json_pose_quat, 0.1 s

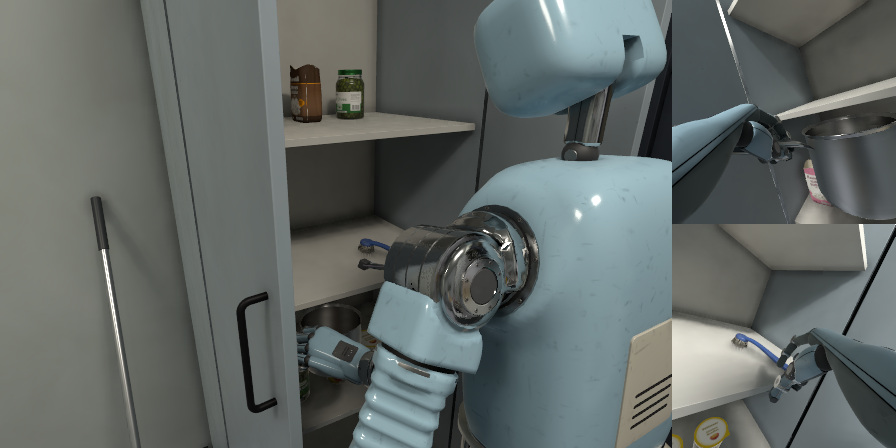R 503 -88 925, 46 -6 -89, 60 -72 36, 18, tips 18 58 129, 25 119 127, 5 67 95, -11 120 123, -27 130 106. L 417 184 828, 58 -4 -82, -67 -60 -44, 0, tips 17 -85 123, 24 -97 126, 6 -93 126, -11 -94 122, -27 -113 107. Camera -234 456 1373, 84 -42 -34, -45 -89 -2
{"right": {"position": [0.503, -0.088, 0.925], "rotation": [0.114, 0.904, 0.356, 0.208], "gripper": 0.018, "thumb": [0.018, 0.058, 0.129], "index": [0.025, 0.119, 0.127], "middle": [0.005, 0.067, 0.095], "ring": [-0.011, 0.120, 0.123], "little": [-0.027, 0.130, 0.106]}, "left": {"position": [0.417, 0.184, 0.828], "rotation": [0.120, -0.850, 0.430, -0.279], "gripper": 0.000, "thumb": [0.017, -0.085, 0.123], "index": [0.024, -0.097, 0.126], "middle": [0.006, -0.093, 0.126], "ring": [-0.011, -0.094, 0.122], "little": [-0.027, -0.113, 0.107]}}

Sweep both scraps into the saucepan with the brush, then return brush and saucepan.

{"right": {"position": [0.462, -0.088, 0.913], "rotation": [0.139, 0.896, 0.382, 0.177], "gripper": 0.024, "thumb": [0.017, 0.051, 0.127], "index": [0.026, 0.119, 0.127]}, "left": {"position": [0.406, 0.183, 0.831], "rotation": [0.106, -0.842, 0.446, -0.285], "thumb": [0.018, -0.092, 0.120], "index": [0.023, -0.091, 0.124], "middle": [0.006, -0.091, 0.125], "ring": [-0.011, -0.095, 0.122]}}
